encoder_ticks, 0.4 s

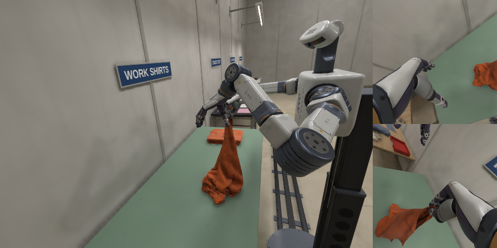R joints 81 31 -72 123 -127 69 -132, 479 39 482, 19 18 -97, 68 68 26, 0, tips 15 31 123, 21 45 124, 3 43 123, -12 47 121, -28 88 110. L joints 64 69 -31 122 72 -98 41, 480 328 543, 0 0 -100, -100 0 0, 96, tips 15 12 123, 21 -106 124, 4 -106 125, -13 -107 122, -28 -104 102. Torso joints 901. Base. Camera 286 987 795, 42 -85 -33, -91 -40 -11
2964,2405,1231,3453,603,2832,544,0,15,31,123,21,45,124,3,43,123,-12,47,121,-28,88,110,2773,2830,1693,3437,2871,937,2518,96,15,12,123,21,-106,124,4,-106,125,-13,-107,122,-28,-104,102,901,0,0,2048

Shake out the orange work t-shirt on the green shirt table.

2965,2405,1232,3453,604,2833,544,0,19,58,112,19,30,116,5,38,121,-12,47,121,-27,89,110,2773,2829,1693,3437,2871,936,2518,96,15,12,123,21,-106,124,4,-106,125,-13,-107,122,-28,-104,102,901,0,0,2048
